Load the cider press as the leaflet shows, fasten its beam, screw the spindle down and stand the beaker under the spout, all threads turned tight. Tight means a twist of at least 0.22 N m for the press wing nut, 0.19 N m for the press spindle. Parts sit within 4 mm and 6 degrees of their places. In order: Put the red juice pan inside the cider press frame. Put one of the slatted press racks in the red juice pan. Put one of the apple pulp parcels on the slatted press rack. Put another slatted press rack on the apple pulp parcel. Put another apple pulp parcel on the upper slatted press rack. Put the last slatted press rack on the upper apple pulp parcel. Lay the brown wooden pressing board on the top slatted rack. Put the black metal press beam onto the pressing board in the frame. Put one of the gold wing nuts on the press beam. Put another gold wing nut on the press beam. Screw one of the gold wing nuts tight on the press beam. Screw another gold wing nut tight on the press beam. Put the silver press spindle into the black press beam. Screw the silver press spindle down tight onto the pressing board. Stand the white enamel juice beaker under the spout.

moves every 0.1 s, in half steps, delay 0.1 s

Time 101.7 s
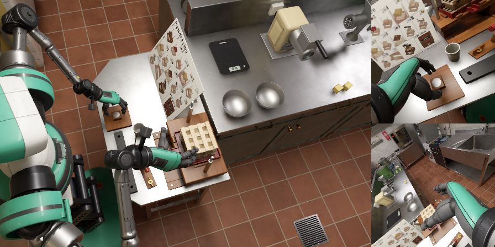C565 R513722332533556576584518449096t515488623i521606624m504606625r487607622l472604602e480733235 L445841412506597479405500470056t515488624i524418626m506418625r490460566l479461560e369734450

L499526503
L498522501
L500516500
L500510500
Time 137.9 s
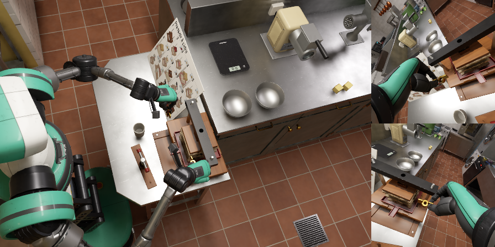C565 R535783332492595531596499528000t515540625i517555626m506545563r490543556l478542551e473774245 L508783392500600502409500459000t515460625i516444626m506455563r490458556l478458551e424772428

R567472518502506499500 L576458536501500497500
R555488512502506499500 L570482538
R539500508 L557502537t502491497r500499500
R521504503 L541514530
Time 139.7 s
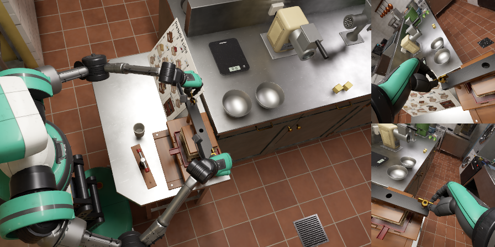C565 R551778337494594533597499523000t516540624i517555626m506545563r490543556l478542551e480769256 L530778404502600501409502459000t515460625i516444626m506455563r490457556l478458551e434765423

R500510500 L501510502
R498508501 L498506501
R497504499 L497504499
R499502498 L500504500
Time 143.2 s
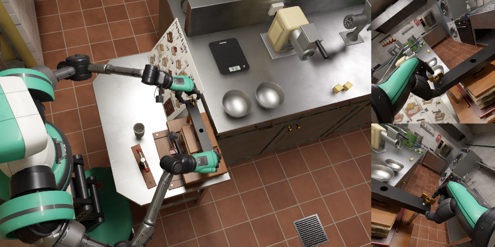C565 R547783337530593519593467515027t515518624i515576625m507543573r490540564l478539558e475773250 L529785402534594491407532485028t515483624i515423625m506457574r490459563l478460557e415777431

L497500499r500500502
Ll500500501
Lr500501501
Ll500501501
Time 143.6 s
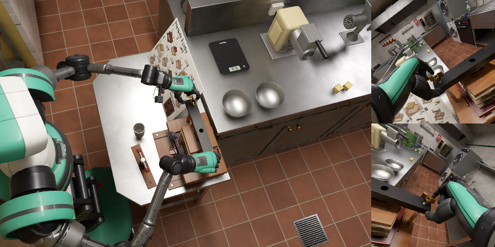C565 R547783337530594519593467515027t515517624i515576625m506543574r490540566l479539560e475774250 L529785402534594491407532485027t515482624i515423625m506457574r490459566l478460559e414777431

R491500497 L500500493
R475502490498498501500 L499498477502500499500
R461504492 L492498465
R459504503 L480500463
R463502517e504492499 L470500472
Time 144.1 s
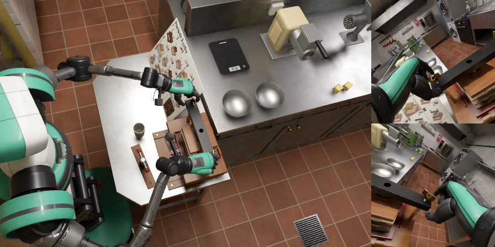C565 R543784336529594519593468516029t515517624i515580626m506543574r490540566l479539560e474774248 L528785398534594492407533485027t515482624i515423625m506457574r490460566l478461560e415778430

R476500532500500500500i500494500e517480508 L462500486
R492500539i501493500e522478519 L463500502i500503500
R507500541i501493500e520486527 L467500519i500505500
R521502532e515490526 L477500531
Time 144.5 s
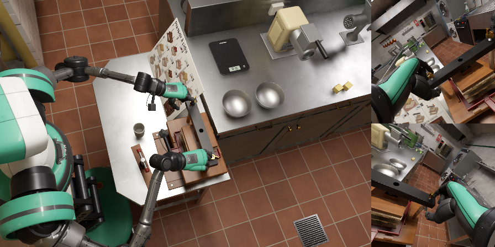C565 R538784340530594518593467515028t515517624i513578625m507543574r490540566l479539560e476771249 L522785394534594492407533485029t515482624i515420625m506457574r490460566l478461560e411779431

R533502521i502499500 L493502540i500505500
R536500500 L509502539i500504500
R534502483i501504500 L525502531
R524502468i500506500 L535500518
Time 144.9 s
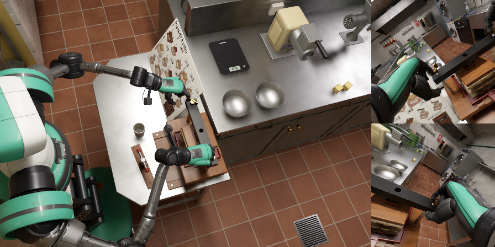C565 R543784344529594519593468516024t515517624i516570625m507543574r490540566l479539560e478769253 L520785401534594492407533485026t515482624i516427625m506457574r490460566l478461560e407777434

R512502459i499507500 L539502498i499497500
R494502458i498507500 L534502483
R480502465i498505500 L524502468i499494500
R472502475i498504500 L509500458i500494500
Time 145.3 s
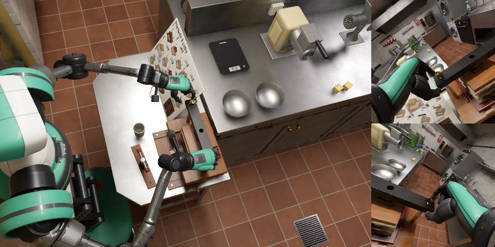C565 R545785339529594519593467517027t515517624i517575625m507543574r490540566l479539560e477768248 L526785403534594492407533485025t515482624i515429625m507457574r490460566l478461560e412777432

R468500487 L494500454i500494500
R471498502i497496500 L478500459i501497500
R475498516i497491500 L464498471
R489498527i497489500 L458498491i502503500
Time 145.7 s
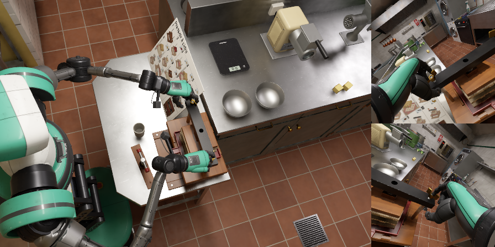C565 R540785339529594519593468517032t515517624i517586625m507543574r490540566l479539560e476769245 L527786396534594492407533484029t515482624i513419625m507457574r490460566l478461560e414779429

R503500534i498491500 L462498511i502506500
R521502529i499492500 L475502531i501507500
R534504519 L490502540i500508500
R537502502i501500500 L509502539i500507500
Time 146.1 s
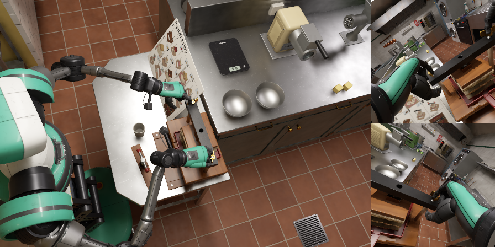C565 R540785343530594519593468516027t515517624i514575626m507543574r490540566l479539560e478770251 L520786396534594492407533485029t515482624i516420625m507457574r490460566l478461560e408779432

R532502484i501504500 L523500532i499504500
R524502468i500507500 L534500516
R513502458i499508500 L539502501i498498500
R498502456i498507500 L535502484i499496500
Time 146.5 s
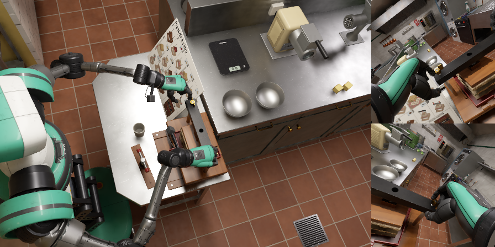C565 R545785343529594519593467517026t515517624i516573625m507543574r490540566l479539560e478768251 L522786403534594491407533485024t515482624i516429625m507457574r490460566l478461560e409778433

R480502463 L527502468i499494500
R469502477 L512500459i499493501
R463502495i499496500 L493500457i500495501
R465500513i500494500 L476500463
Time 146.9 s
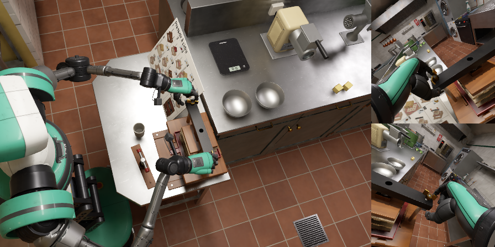C565 R543786337529594519593468516031t515517624i515583625m507543574r490540566l479539560e476768244 L528786399534594492407533484027t515482624i514424625m507457574r490460566l478461560e414778429

R473500527i500492500 L465500475
R486500538i501491500 L461500495i502503500
R499500546i502490500 L462500515i502504499
R515502545i502493500 L473502532i501505499e469490525
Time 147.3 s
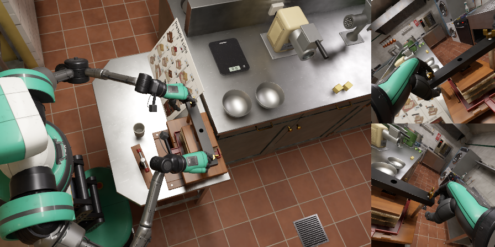C565 R539786338530594518593467514029t515517624i513579625m507543574r490540566l479539560e476769247 L523786394534594492407533485029t515482624i514419626m507457574r490460566l478461560e411780430

R532500527i502498500 L490502543i500506499
R538500507i501502500 L507502541
R535500484i501504500 L523500532i499503500
R525502469i500506501 L533500517
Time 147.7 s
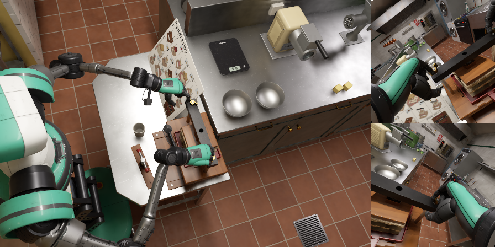C565 R543786345529594519593468516024t515517624i516570625m507543574r490540566l479539560e479769252 L520787401534594492407533485026t515482624i516426625m507457574r490460566l478461560e407778434

R514502460i499508501 L537500502
R497504459i498506500 L535502487i499497501
R483504463i498504500 L529502471i499495501
R478502474i498500500 L517500467i500493501
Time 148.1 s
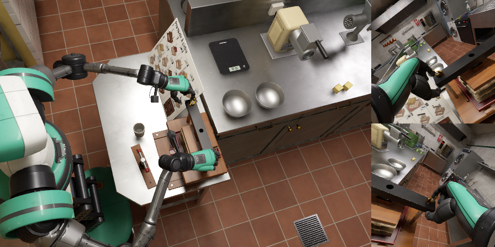C565 R545786339529594519593467516029t515517624i516579626m507543574r490540566l479539560e478768247 L526787403534594492407533485024t515482624i515429625m507457574r490460566l478461560e411778432

Ri499497500 L507500474
Ri499494499 Li501496500
Ri500493499
R496498501i500493499 Li501500500
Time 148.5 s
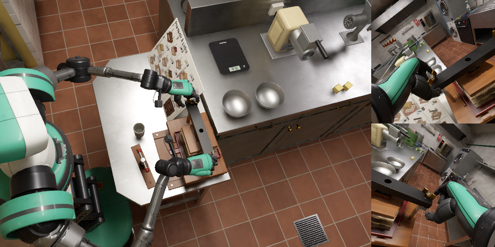C565 R543787336529594519593468516030t515517624i514581626m507543574r490540566l479539560e476768244 L529787399534594492407533485028t515482624i514422626m507457574r490460566l478461560e414778429

Ri501494500
Ri501494500 Li501502500
Li501503500
Ri501495500
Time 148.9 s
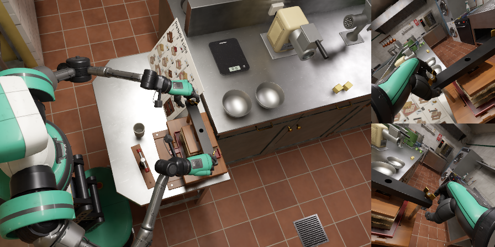C565 R543786336529594519593468516028t515517624i514578625m507543574r490540566l479539560e476768244 L528787399534594492407533485029t515482624i515421626m507457574r490460566l478461560e414778429

Li501503500
Ri501495500 Li501503500
Li501504500
hold
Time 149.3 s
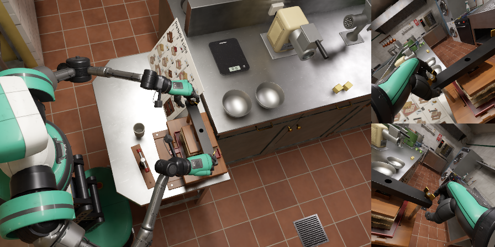C565 R543786336529594519593468516028t515517624i515576626m507543574r490540566l479539560e476767244 L528787399534594492407533485028t515482624i515422626m507457574r490460566l478461560e414778429

Li500504499
Li500504499
R496498501 L496500498i500504499
R483500504 L491500487
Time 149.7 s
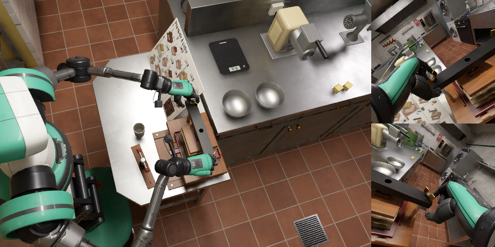C565 R543786336529594519593468516027t515517624i515576626m507543574r490540566l479539560e476767244 L529787398534594492407533485028t515482624i515423625m507457574r490460566l478461560e414778429

R472500511i500497499 L482500476i501505500
R469500522 L469500475
R477500531 L461500485
R493498538 L462498503
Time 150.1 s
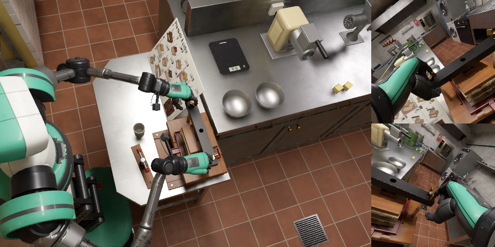C565 R539787338529594519593468515027t515517624i515576625m507543574r490540566l479539560e476768245 L526787395534594492407533485028t515482624i515422625m507457574r490460566l478461560e413780429

R510498537 L466500522i500505500
R526500529i501500500 L480500535
R534500516i501502501 L495502539
R537502495i501504501 L514502536i499501499
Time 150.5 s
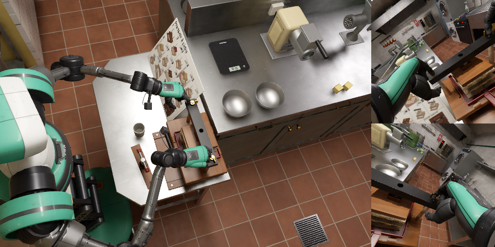C565 R540787344529594519593468516025t515517624i515571624m507543574r490540566l479539560e478769251 L519787397534594492407533485026t515482624i516426626m507457574r490460566l478461560e407779432

R534502478i500505501 L526502529
R522502464i499506501 L536500512i499497500
R510502457i499507501 L538500497i499495500
R493502457i498505500 L533500481i499494501
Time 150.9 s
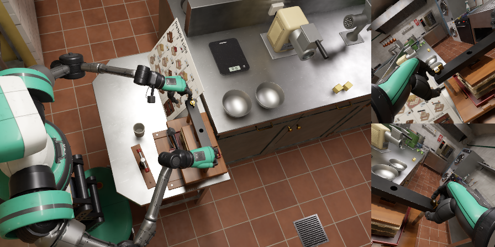C565 R545787342529594519593467516026t515517624i517574625m507543574r490540566l479539560e479768250 L523787403534594492407533485024t515482624i515430624m507457574r490460566l478461560e409778433

R478502462 L523500466i499493501
R472500475 L508500457i500493501
R473500489i499496499 L491500453
R478500500i500495500 L476500463i501498500
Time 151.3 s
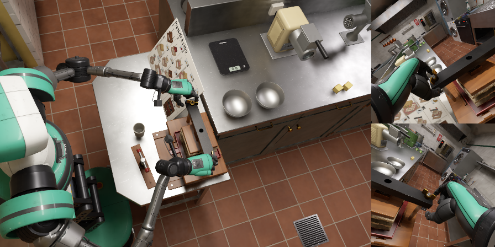C565 R543787336529594519593467516030t515517624i515582626m507543574r490540566l479539560e476767243 L528788399534594492407533484027t515482624i514423625m507457574r490460566l478461560e414779429

R482498505i500494500 L469500475
R487498506i500493500 L470498491i501503500e482498512
R491498504 L475498498i502506500
Ri501494499 L479498501i502510500
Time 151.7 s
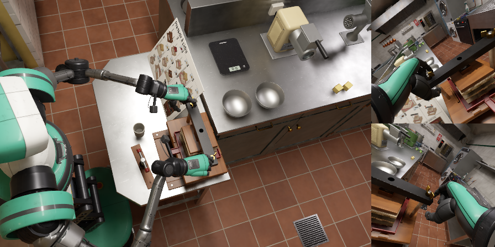C565 R540787336529594519593468516029t515517624i514579626m507543574r490540566l479539560e476767242 L524788394534594492407533484032t515482624i514415625m507457574r490460566l478461560e412780429

Ri501494499 L481496503i501514500
Ri502495499 L482496502i500517499
Li500520499
Ri501497500 Li500523498
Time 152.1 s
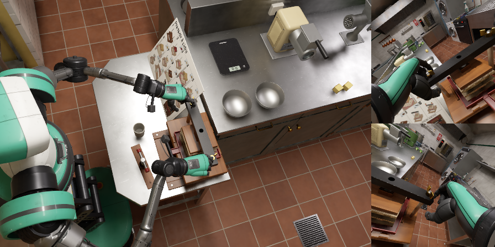C565 R540787336529594519593468516027t515517624i514575625m507543574r490540566l479539560e475767242 L522788394534594492407532485034t515482624i516411626m507457574r490460566l478461560e410780431

Li500525498
Li500527497
Li501529497
Ri501498501 Li501531496
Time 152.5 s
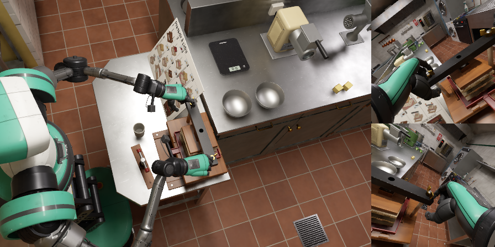C565 R540787336529594519593468516027t515517624i515575625m507543574r490540566l479539560e476767243 L522788394534594492406532485033t515482624i516412625m507457574r490460566l478461560e410780431

Li501532495
Ri501499500 Li502533494
Li502534494
Li503535493
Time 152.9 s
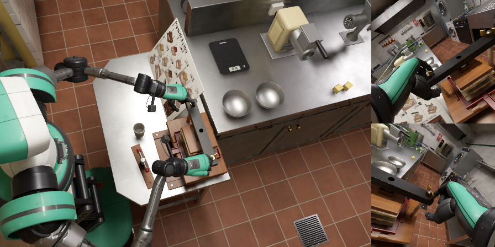C565 R540787336529594519593468516027t515517624i515575626m507543574r490540566l479539560e475767242 L523788394534594492406532485032t515482624i515415625m507457574r490460566l478461560e410780431

Ri501500500 Li503536492
Ri500501500 Li503537492
R488496503
R486494504 L478498503i503537491
